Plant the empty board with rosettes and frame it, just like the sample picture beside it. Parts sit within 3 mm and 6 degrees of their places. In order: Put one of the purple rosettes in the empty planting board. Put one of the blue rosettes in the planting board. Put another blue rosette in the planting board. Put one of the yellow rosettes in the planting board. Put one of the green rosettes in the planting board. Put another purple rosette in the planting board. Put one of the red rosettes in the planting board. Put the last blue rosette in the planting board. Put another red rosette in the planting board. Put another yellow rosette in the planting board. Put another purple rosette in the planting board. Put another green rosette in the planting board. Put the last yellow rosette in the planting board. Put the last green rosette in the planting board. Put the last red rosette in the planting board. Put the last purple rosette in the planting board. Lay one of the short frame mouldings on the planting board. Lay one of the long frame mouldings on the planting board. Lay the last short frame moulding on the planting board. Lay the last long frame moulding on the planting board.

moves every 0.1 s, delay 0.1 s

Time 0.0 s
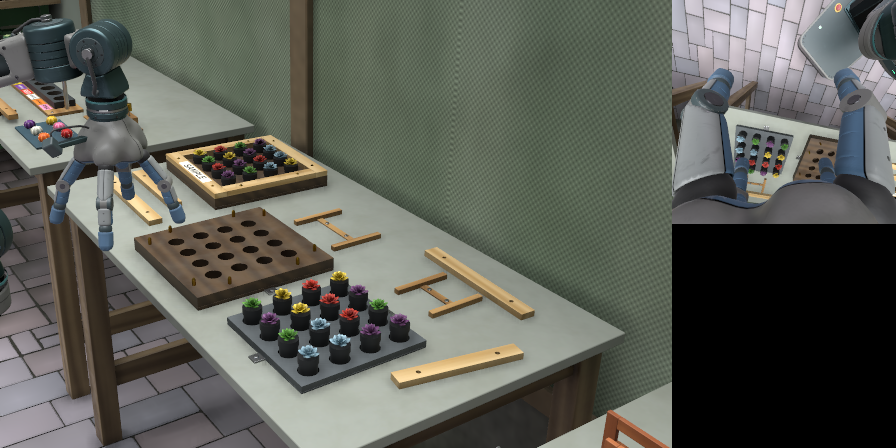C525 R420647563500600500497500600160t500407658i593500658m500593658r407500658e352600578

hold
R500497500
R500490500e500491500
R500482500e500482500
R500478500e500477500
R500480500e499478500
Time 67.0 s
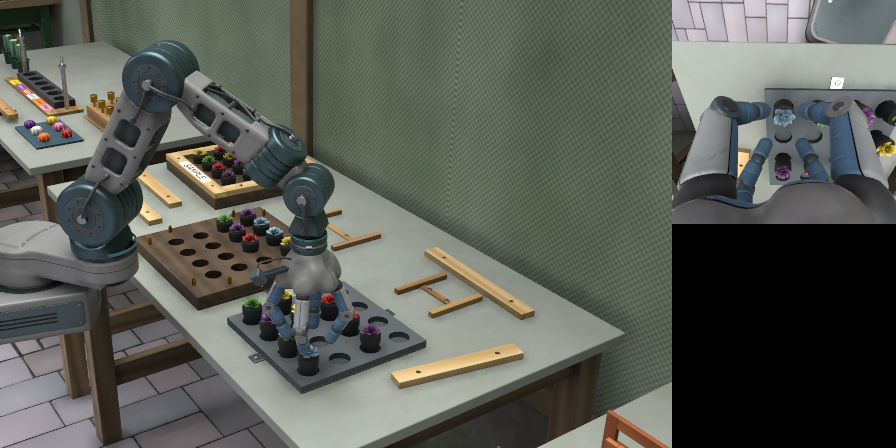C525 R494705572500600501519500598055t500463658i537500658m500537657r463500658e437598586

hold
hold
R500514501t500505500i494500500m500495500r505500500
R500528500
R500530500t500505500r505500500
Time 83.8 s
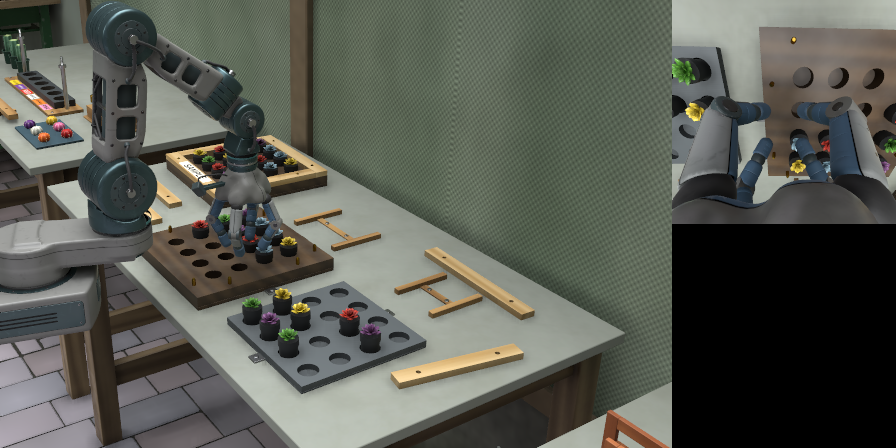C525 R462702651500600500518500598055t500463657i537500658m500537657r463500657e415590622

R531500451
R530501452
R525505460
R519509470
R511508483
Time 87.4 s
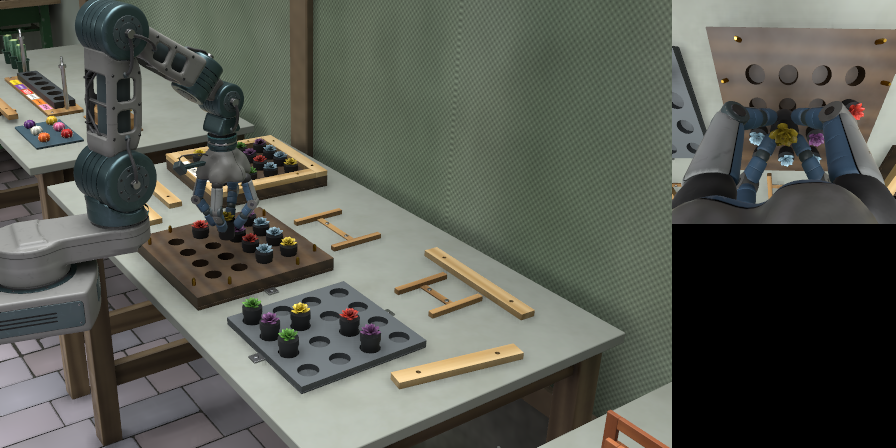C525 R447698674500600499519501598034t500474657i526500657m500527657r474500657e409590631

R484522526
R492523513
R498515503
hold
hold
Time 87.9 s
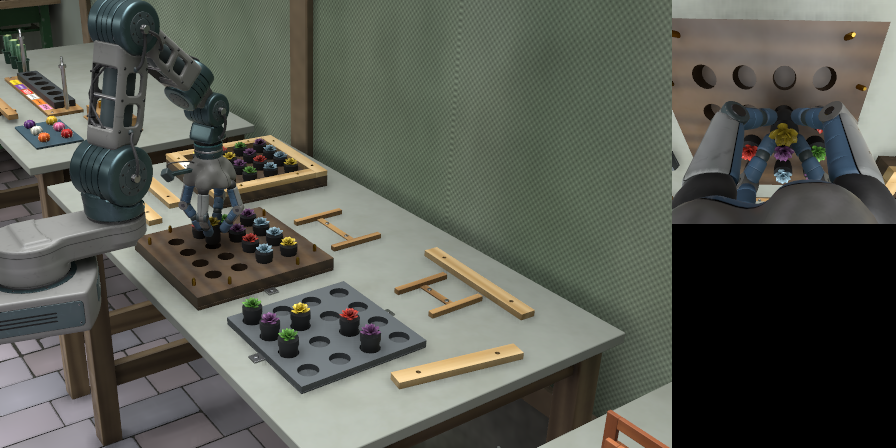C525 R440708686500600499519501598034t500474657i526500657m500527657r474500657e411591644

hold
hold
R500508499
R500517499
R501519500
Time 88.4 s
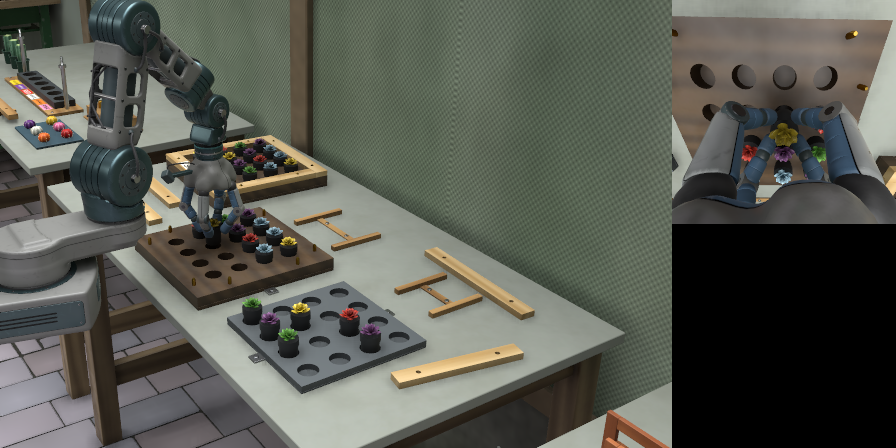C525 R440709685500600500519500598034t500474657i526500657m500527657r474500657e412592645

R500515500
R500508499
R501503500
hold
hold
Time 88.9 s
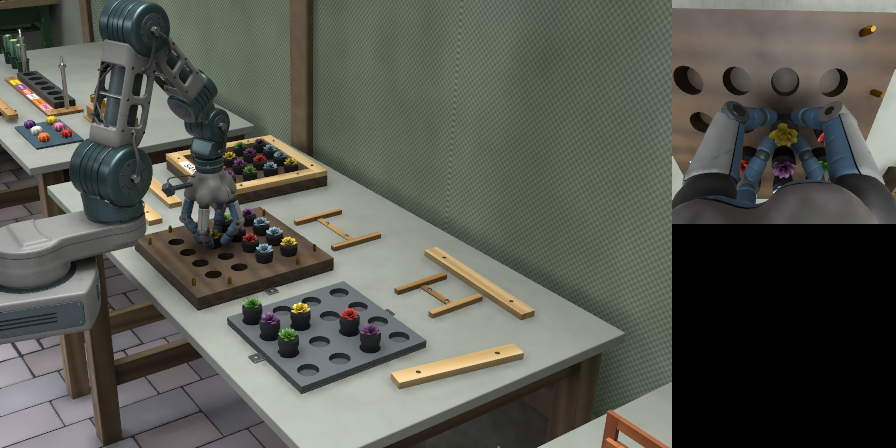C525 R440715685500600500519500598033t500474657i526500657m500527657r474500657e415593649

R500500500
hold
hold
hold
R500500500
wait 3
Rt500503499i493500497m500494498r506500498
R501501500t500501499i498500499m500498499r502500499
Rt500499500i501500500m500501500r499500500
Rt500497500i503500500m500504500r496500500
R501501500t500494500i506500500m500506500r494500500
Rt500489500i510500500m500510500r490500500
Rt500492500m500507500r492500500
Ri505500500r495500500
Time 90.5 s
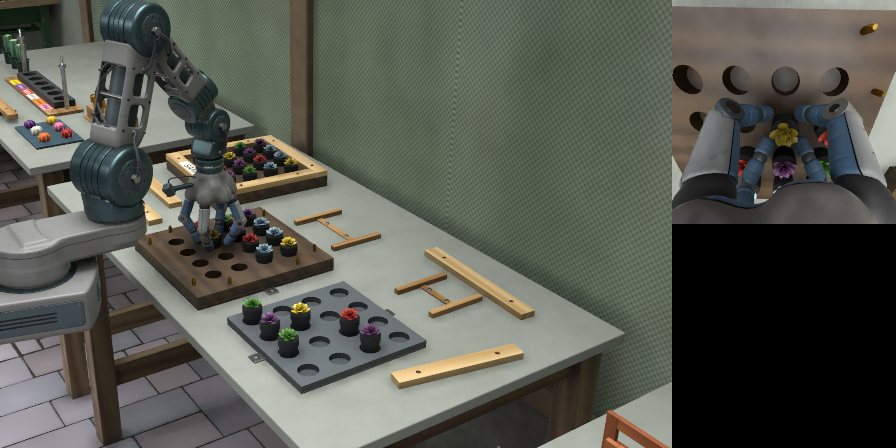C525 R440715685500600500519500598050t500466657i534500657m500535657r466500657e415593649

R500496500
R501480499
R504466495
R515466481
R526476467
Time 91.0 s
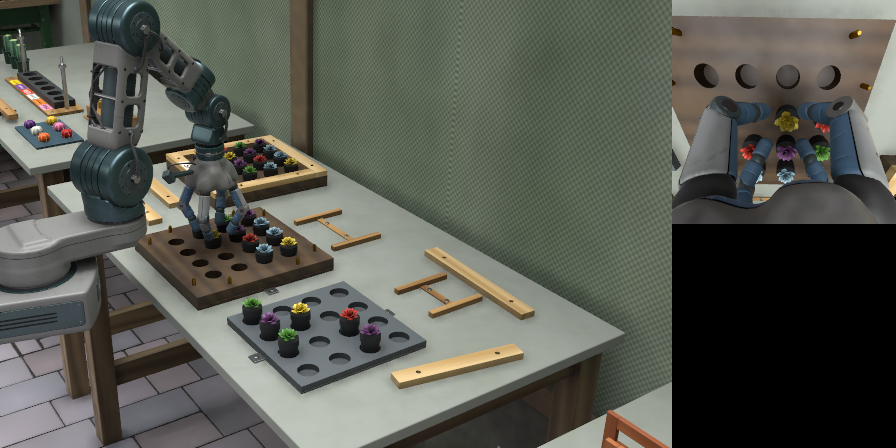C525 R441706684500600500518500598055t500463657i537500657m500537657r463500657e411591643

R534488459
R536496457
R536500456
R537500456
R537500456
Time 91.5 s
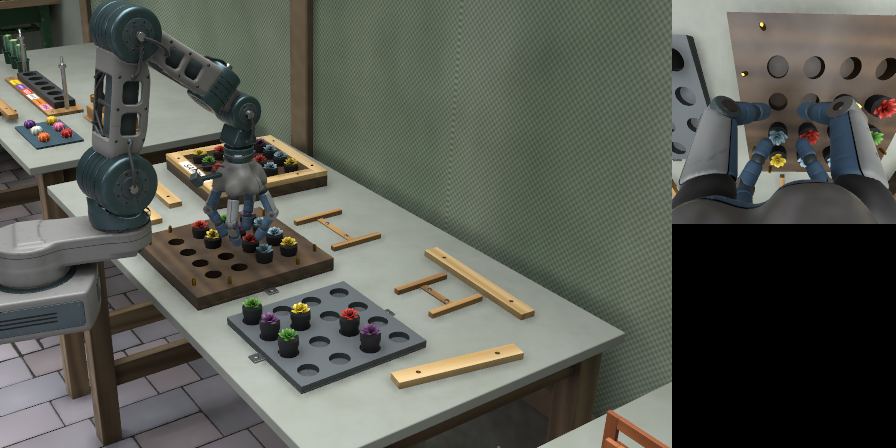C525 R460701662500600500518500598055t500463657i537500657m500537657r463500657e415590629

R536500457
R536500457
R536500456
R536500456
R536500456
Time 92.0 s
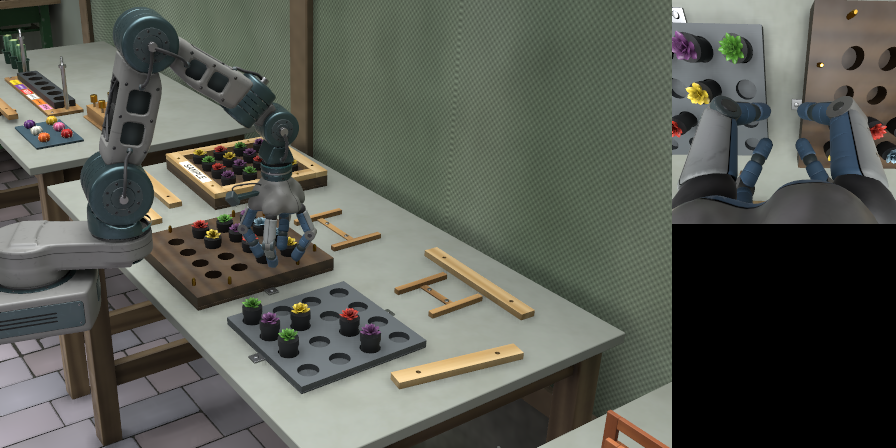C525 R479701639500600500518500598055t500463657i537500657m500537657r463500657e425592620

R536499457
R536500456
R536500457
R536500456
R536500457
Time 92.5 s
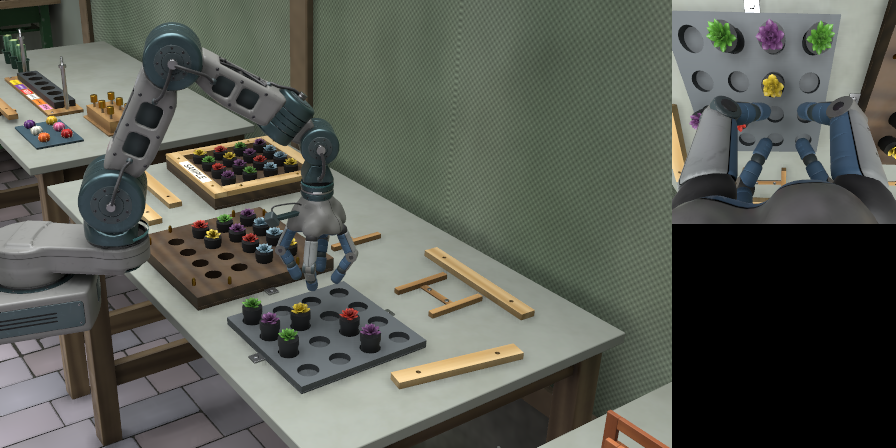C525 R499701617500600500518500598055t500463657i537500657m500537657r463500657e437596610

R536500457
R536500457
R535502458
R528507466
R520510476
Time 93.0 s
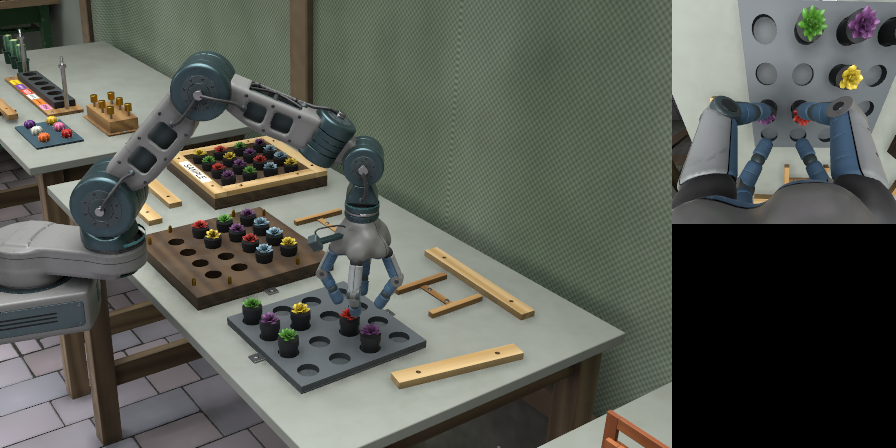C525 R518702594499600500519500598055t500463657i537500657m500537657r463500657e451606599

R510507488
hold
hold
hold
hold
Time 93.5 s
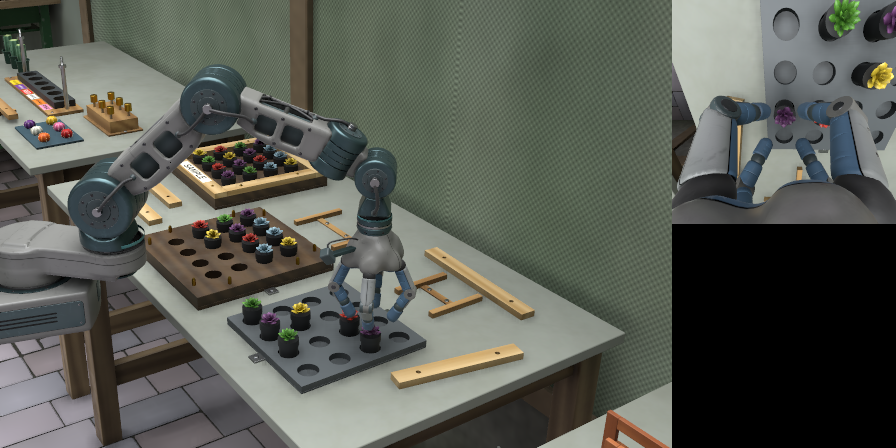C525 R522704590500600500519500598055t500463657i537500657m500537657r463500657e456610596

R500515501t500504500i495500500m500496500r504500500
R500529501
R501530501i495500500r504500500
R500521500t500504500i495500500m500496500r504500500
R499510500i495500500m500496500r504500500
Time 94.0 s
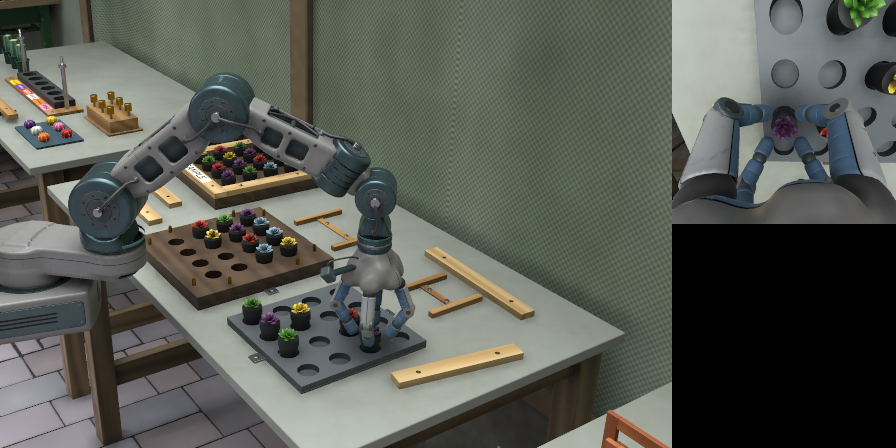C525 R522714590500600500519500598048t500467657i532500657m500534657r467500657e459613596

Rt500503500i495500500r504500500
Rt500503500i495500500m500496500r504500500
Rt500503500i495500500m500496500r504500500
Rt500503500i495500500r504500500
Rt500503501i499500500m500496501r499500500
R500499500t500501501m500496501r499500500
R500495500i496500499m500499500r503500499
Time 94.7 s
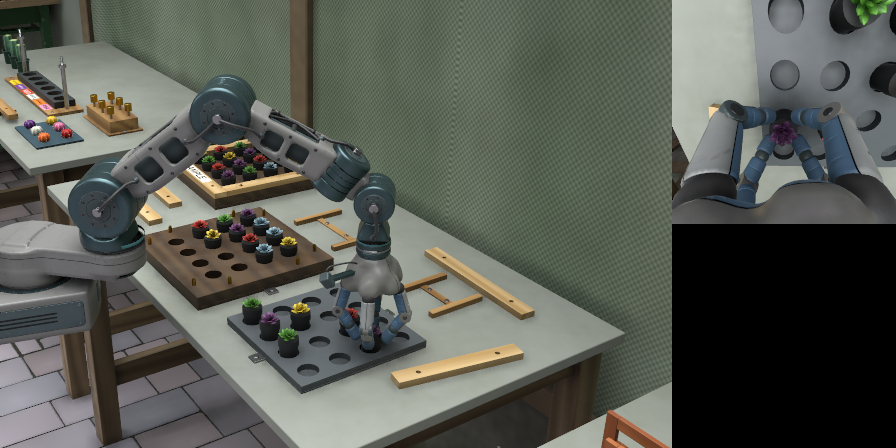C525 R522716590500600500519500598036t500472657i526500658m500528657r472500658e459614596

R500483500t500503498i491500496m500495497r508500497
R498471502t500505497i489500496m500493496r510500497
R490463511t500504498i492500497m500494497r507500498
R482463522m500495498
R473474532i492500497m500494498r507500498
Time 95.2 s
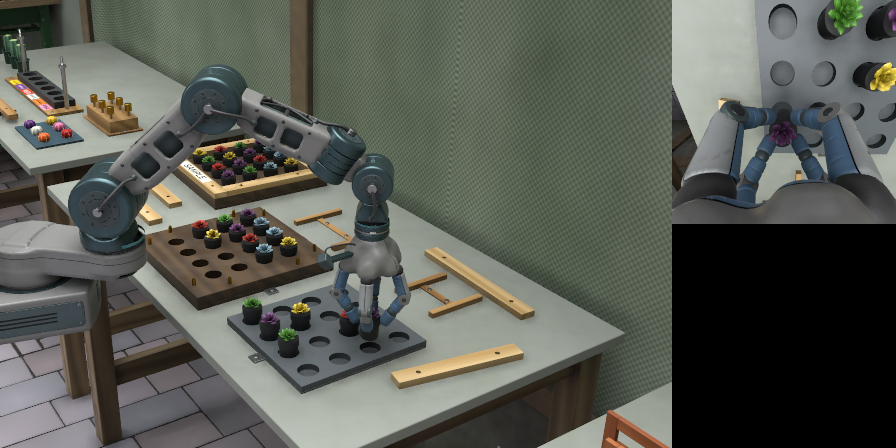C525 R520705592501600500519500598034t500473657i525500658m500526657r473500657e455609597

R467487538t500504498i491500496m500493497r509500497
R465495541t500505498i490500496m500492497
R465498541
R465500542
R465500541
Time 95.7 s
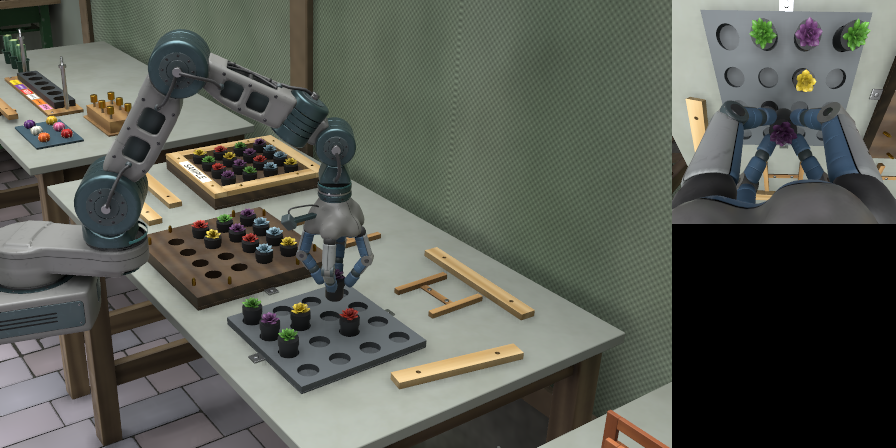C525 R503698611501600500519500598033t500474657i525500657m500526657r473500657e440597607

R464500541
R464500541
R465500541
R465500541
R465500541
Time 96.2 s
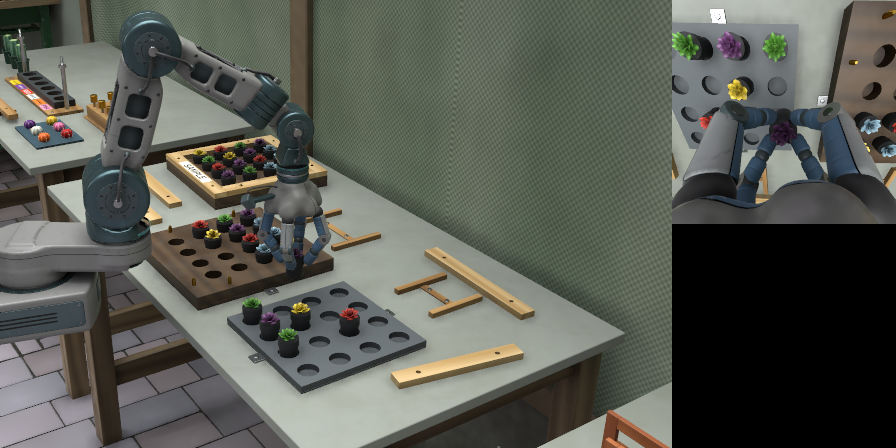C525 R484698632501600500519500598033t500474657i525500657m500526657r473500657e426592616

R465500541
R465500541
R465500541
R465500541
R465501541
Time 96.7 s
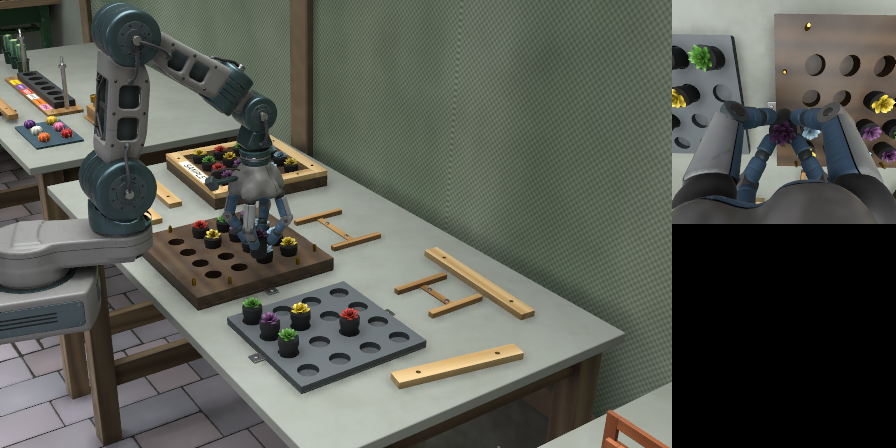C525 R465698654501600500519500598033t500474657i525500657m500526657r473500657e415590623

R466508539
R470516535
R480522524
R490523511
R497515503
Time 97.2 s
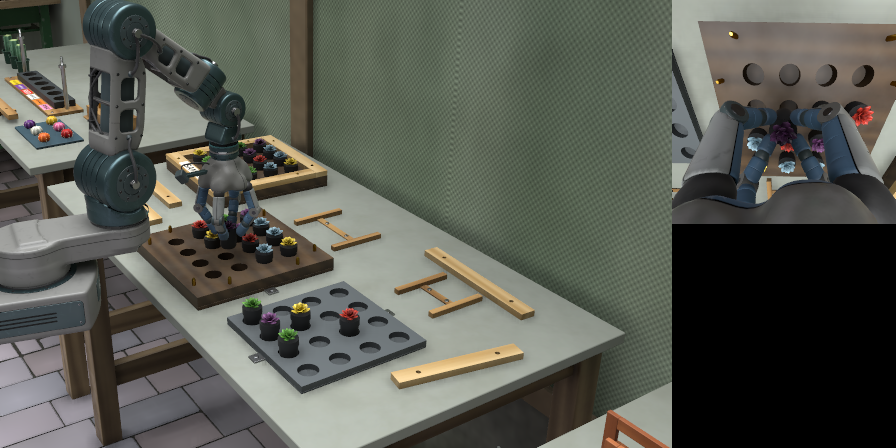C525 R449704672500600499519501598033t500474657i525500657m500526657r473500657e412590634

hold
hold
hold
hold
R500503500
